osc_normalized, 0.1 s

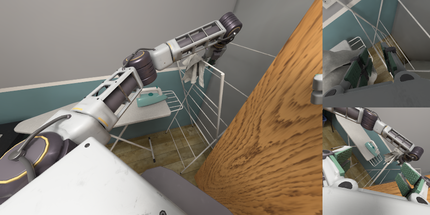R 389 -77 1427, 31 84 -45, 91 -13 39, 112. L 810 181 1240, 44 28 -85, 53 -85 -1, 33. Camera 96 45 1493, 61 41 -68, 55 -84 0

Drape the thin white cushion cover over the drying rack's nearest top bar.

[0.000, 0.000, 0.000, 0.000, 0.000, 0.000, -1.00, 0.023, -0.021, 0.064, 0.000, 0.000, -0.041, 0.26]
